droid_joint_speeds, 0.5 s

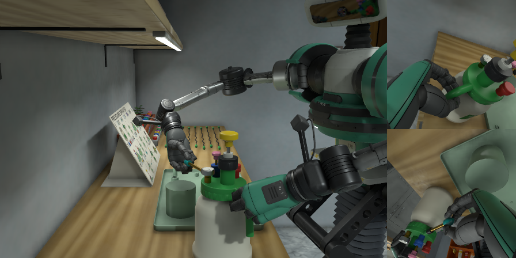R joints 86 49 -97 85 138 -66 91, 474 -70 189, -30 95 -5, 1 -5 -100, 8, tips 15 36 124, 23 60 125, 6 58 125, -10 43 56, -22 42 51. L joints 10 102 -36 131 142 -6 9, 389 199 179, -2 -82 -57, -98 -10 17, 12, tips 15 -33 124, 24 -60 125, 7 -59 125, -10 -43 56, -22 -42 51. Torso joints 284. Base. Camera 622 859 474, -17 -96 -20, -98 17 1

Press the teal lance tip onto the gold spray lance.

[0.00, -0.01, 0.00, 0.02, -0.01, 0.02, 0.02, 1.00, 0.002, 0.031, -0.014, -0.001, -0.016, -0.007, -0.002, -0.015, -0.008, 0.000, 0.000, 0.000, 0.000, 0.000, 0.000, -0.01, 0.00, 0.01, 0.00, 0.00, 0.00, 0.00, 1.00, 0.004, -0.031, -0.017, -0.002, 0.016, -0.006, -0.003, 0.013, -0.006, 0.001, -0.001, 0.001, -0.001, 0.000, 0.002, 0.000, 0.000, 0.000, 0.000]
